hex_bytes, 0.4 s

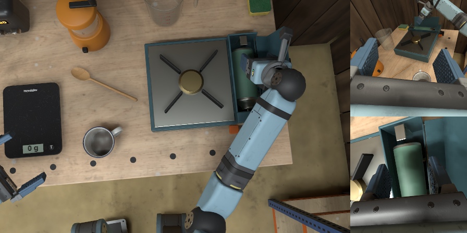R 229 901 259, -20 80 56, 98 18 9, 63. L -292 672 -5, 84 7 54, 48 37 -79, 94. Camera 1030, 1 99 12, 100 -1 0

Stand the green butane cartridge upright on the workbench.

64F7F48C1807797805539800800802800800800000
